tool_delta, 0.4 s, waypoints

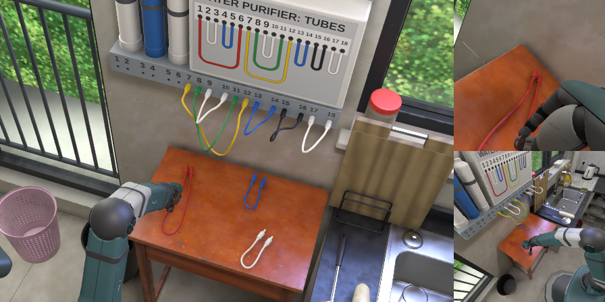R -108 1578 1040, 0 100 -7, 28 6 96, 0, tips 15 40 123, 17 53 125, 6 44 72. Base. Camera 1649, 3 78 63, 100 -4 0

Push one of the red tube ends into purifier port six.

R495514518510503505500t500498501i499503501m500500503 B500500500
